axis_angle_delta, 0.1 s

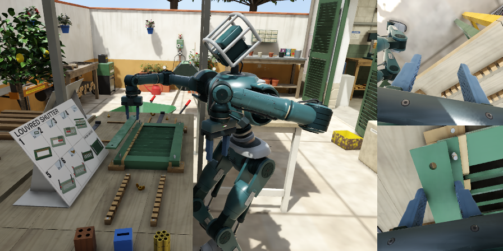R 424 -384 91, 2 3 -100, -87 50 0, 44. L 374 382 186, 0 0 -100, 99 15 0, 58. Base. Camera 844 1030 569, -46 -82 -34, -88 48 3

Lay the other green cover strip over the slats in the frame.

right position: -0.9 0.6 -0.3; rotation: 0.62 -0.54 0.57 0.9; gripper: 3.4
left position: 0.0 0.0 0.0
base: 0.0 0.0 0.0
